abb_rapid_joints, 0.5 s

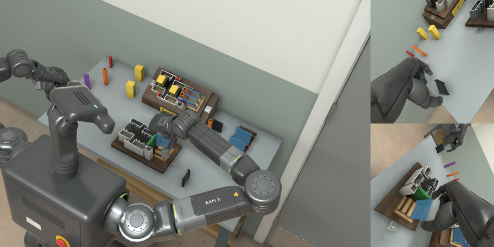R joints 115 49 -99 125 92 -45 -19, 428 -66 93, 34 1 -94, -1 100 0, 42, tips 15 6 125, 15 82 125, 6 45 63, -10 42 56, -22 41 51. L joints 89 97 -73 128 91 -58 7, 393 357 78, 0 0 -100, -91 42 0, 41, tips 15 -9 125, 15 -85 126, 6 -44 75, -9 -40 65, -21 -39 60. Torso joints 186. Base. Camera -345 -509 1277, 57 27 -78, 50 -86 7
T_ROB_R: MoveAbsJ [115.1,49.2,-99.4,125.0,92.2,-45.4,-18.9], vmax, fine, tool0;
T_ROB_R: g_MoveTo 41.9;
T_ROB_R: Set_thumb [15.2,6.4,124.6];
T_ROB_R: Set_index [15.1,82.0,125.4];
T_ROB_R: Set_middle [6.3,44.6,62.7];
T_ROB_R: Set_ring [-9.8,42.4,56.0];
T_ROB_R: Set_little [-22.1,41.5,51.2];
T_ROB_L: MoveAbsJ [88.9,97.2,-72.9,127.6,91.0,-58.2,7.1], vmax, fine, tool0;
T_ROB_L: g_MoveTo 40.8;
T_ROB_L: Set_thumb [15.0,-8.7,124.6];
T_ROB_L: Set_index [14.6,-85.0,125.6];
T_ROB_L: Set_middle [6.3,-43.9,74.5];
T_ROB_L: Set_ring [-9.5,-39.9,65.4];
T_ROB_L: Set_little [-21.4,-39.0,59.6];
Set_torso [185.5];
Set_base [0.0,0.0,0.0];

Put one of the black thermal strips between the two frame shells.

T_ROB_R: MoveAbsJ [116.4,49.3,-97.9,124.5,94.9,-47.1,-19.7], vmax, fine, tool0;
T_ROB_R: g_MoveTo 45.7;
T_ROB_R: Set_thumb [15.2,5.1,124.6];
T_ROB_R: Set_index [15.0,88.1,125.4];
T_ROB_R: Set_middle [6.3,43.5,73.3];
T_ROB_R: Set_ring [-9.8,40.4,62.0];
T_ROB_R: Set_little [-20.9,39.1,58.0];
T_ROB_L: Set_thumb [15.1,-8.6,124.6];
T_ROB_L: Set_index [14.6,-85.2,125.6];
T_ROB_L: Set_middle [6.3,-43.9,74.6];
T_ROB_L: Set_ring [-9.4,-39.8,64.8];
T_ROB_L: Set_little [-21.2,-39.0,59.7];
